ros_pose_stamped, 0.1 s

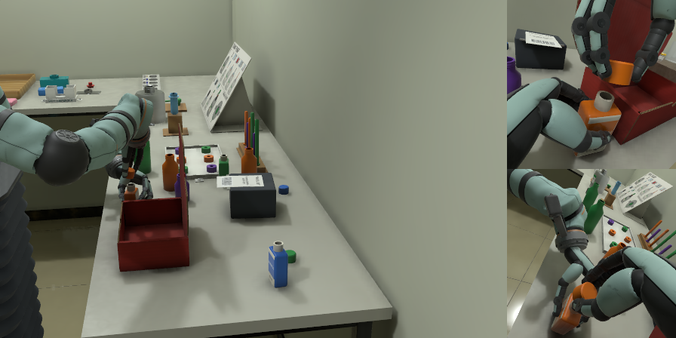R 418 72 901, -27 9 -96, 33 94 0, 20, tips 13 22 104, 18 54 105, 3 55 105. L 421 68 824, -15 -85 -50, -98 17 0, 23, tips 13 -21 105, 18 -57 105, 3 -57 105. Base. Camera 500 -1278 1383, 15 93 -34, 99 -16 0
right_pose: {position: {x: 0.4176, y: 0.0715, z: 0.9015}, orientation: {x: -0.166, y: -0.976, z: -0.022, w: 0.141}}
right_gripper: {position: 0.0199}
right_thumb: {thumb_x: 0.0133, thumb_y: 0.0221, thumb_z: 0.1045}
right_index: {index_x: 0.0179, index_y: 0.0540, index_z: 0.1054}
right_middle: {middle_x: 0.0035, middle_y: 0.0551, middle_z: 0.1054}
left_pose: {position: {x: 0.4214, y: 0.0684, z: 0.8240}, orientation: {x: 0.557, y: -0.664, z: 0.321, w: 0.382}}
left_gripper: {position: 0.0235}
left_thumb: {thumb_x: 0.0126, thumb_y: -0.0209, thumb_z: 0.1046}
left_index: {index_x: 0.0180, index_y: -0.0567, index_z: 0.1054}
left_middle: {middle_x: 0.0032, middle_y: -0.0573, middle_z: 0.1052}
base: {forward: 0.0000, left: 0.0000, turn_left: 0.000}

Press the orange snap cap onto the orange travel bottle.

right_pose: {position: {x: 0.4178, y: 0.0713, z: 0.9008}, orientation: {x: -0.166, y: -0.977, z: -0.021, w: 0.132}}
right_gripper: {position: 0.0046}
right_thumb: {thumb_x: 0.0143, thumb_y: 0.0337, thumb_z: 0.1016}
right_index: {index_x: 0.0175, index_y: 0.0483, index_z: 0.1031}
right_middle: {middle_x: 0.0038, middle_y: 0.0507, middle_z: 0.1040}
left_gripper: {position: 0.0088}
left_thumb: {thumb_x: 0.0136, thumb_y: -0.0326, thumb_z: 0.1018}
left_index: {index_x: 0.0175, index_y: -0.0481, index_z: 0.1033}
left_middle: {middle_x: 0.0034, middle_y: -0.0536, middle_z: 0.1033}
base: {forward: 0.0002, left: -0.0001, turn_left: -0.001}
